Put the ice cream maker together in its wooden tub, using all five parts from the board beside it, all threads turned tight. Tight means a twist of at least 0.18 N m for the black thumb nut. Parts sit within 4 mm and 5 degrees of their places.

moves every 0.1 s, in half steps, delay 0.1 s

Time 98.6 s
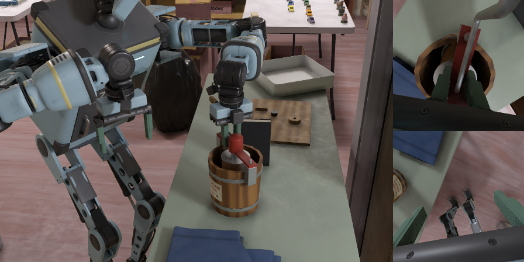C529 R456650510501600501413501450110e385614483 L524678550500600500592500540024e543620624

hold
hold
L502492502
L500478500
L500454500
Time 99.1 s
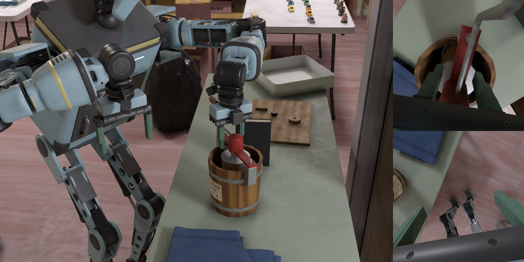C529 R456650510501600501413501450110e385614483 L523678550500600500592500540048e543620624

L500426500
L500404500500496500500
L498398500500488500500
L503408508500482500500
L510426523500480500500
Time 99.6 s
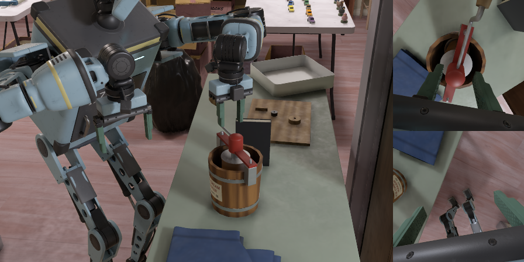C529 R456650510501600501413501450110e385614483 L523658550500600499590500544048e541611624

L520450548500480500507e510470545
L529472575500478500500e521482572
L537490594500478500500e528498591
L541502598502476500500e525506599
L541514598502476500500
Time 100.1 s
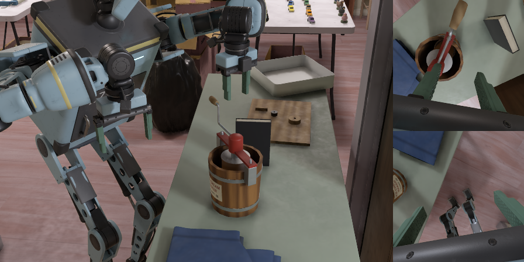C529 R456650510501600501413501450110e385613483 L529645565501600499580500560055e545605639

L539528594500476500500
L537540594500476500500
L538546592502476500500
L536548590502476500500
L536550588500476500500
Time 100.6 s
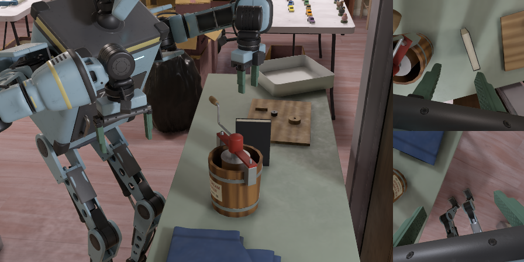C529 R456650510501600501413501450110e385614483 L540653591501600499564500577055e549612667

L536550588500476500500
L536550590500476500500e476530590
L536548590500478500500e470526586
L538548588500478500500e464526585
L538550588500476500500
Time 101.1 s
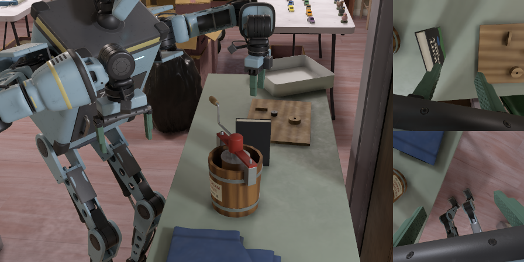C529 R456650510501600501413501450110e385614483 L549667616501600499545500589055e543621692

L536550590502476500500
L534548590502476500500
L536548588500476500500
L538550590500476498500
L536548588500476498500
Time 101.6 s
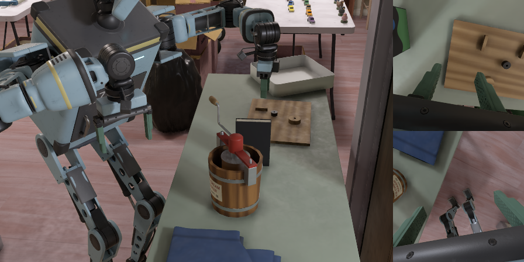C529 R456650510501600501413501450110e385614483 L559681640500600500524500597055e531627712

L536548588500476500500
L536548588500476500500
Re500500498 L536550590500476500500e463512533
L536552590500476500500
L533556575500476498500
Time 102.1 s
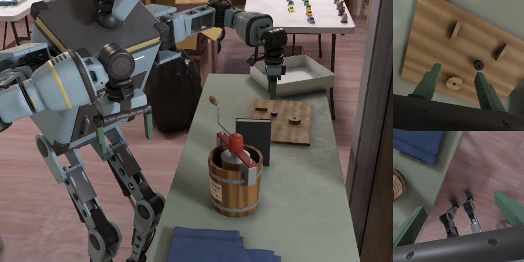C529 R456650510501600501413501450110e385614483 L568694665500600500502500600055e520630723

L525570559500476500500
L515566536500480500500
L507550515500488498500
L502530502500492498500
L500510500
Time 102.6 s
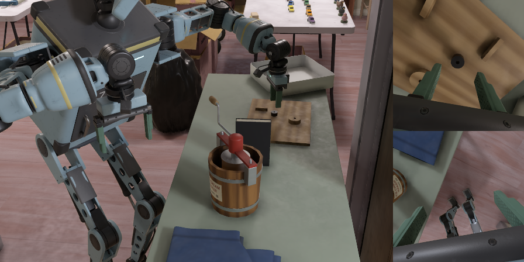C529 R456650510501600501413501450110e385614483 L574710678501600500483500599055e518630725

hold
hold
hold
hold
L498510498
L494520495
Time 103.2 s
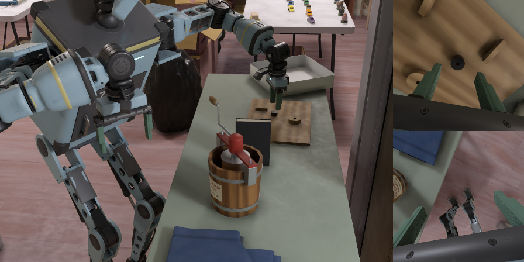C529 R456650510501600501413501450110e385614483 L574711678501600500481501598055e518630725

L494532495502500502500
L496540496
L498536498500498500500
L500526500
L500514500
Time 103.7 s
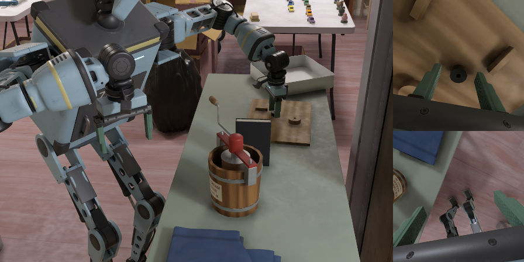C529 R456650510501600501413501450110e385614483 L573720678500600500481500598055e521631722

hold
hold
hold
L500498500500500500460
L500500500500500500460
L500500500500500500460
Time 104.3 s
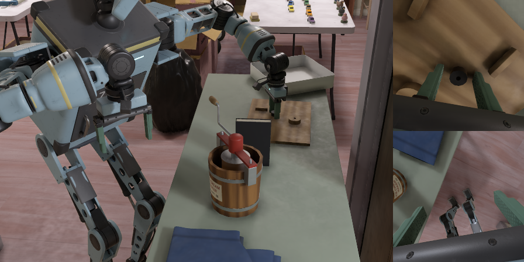C529 R456650510501600501413501450110e385614483 L573721677501600500481500598041e521631722

L500500500500500500466
hold
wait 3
L500484500
L500466498
L496440484500494500500e483504510
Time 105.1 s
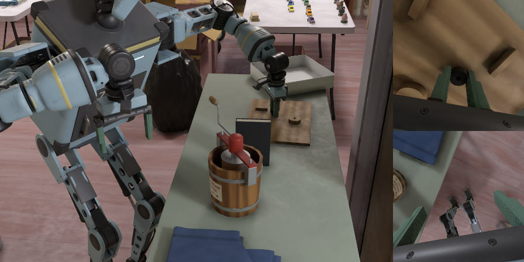C529 R456650510501600501413501450110e385614483 L573720678501600500481500598025e521630722

L491422467500488500500
L485422442500484500500
L478434418500484502500
L475446405502484502500
L475452403502484500500
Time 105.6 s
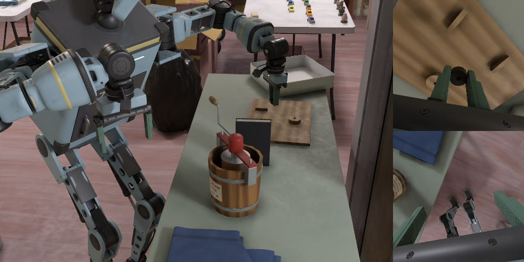C529 R456650510501600501413501450110e385614483 L570702665501600500470500595025e521630722

L475452403500486500500
L475452403498486500500
L475452401498484500500
L475452403500484500500
L475454403500484502500e549478428
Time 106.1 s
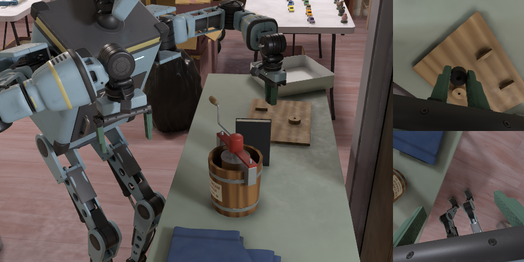C529 R456650510501600501413501450110e385614483 L563689639501600500457500590025e533628709

L475456401500484502500e547470422
L473458399500484500500
L473462399500484500500
L473462397498484500500
L472466395500484500500
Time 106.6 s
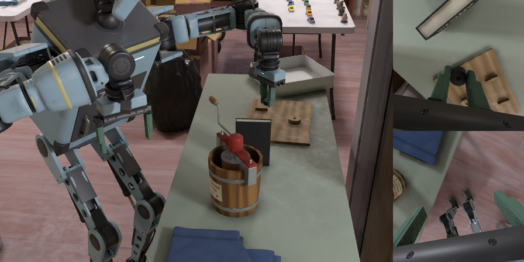C529 R456650510501600501413501450110e385614483 L556677612501600501444500583025e545622687

L473470397500486500500
L473472397498486500500e511476403
L472472395498484500500e503472398
L472474395500484500500e497478399
L474474395500484500500e490480395
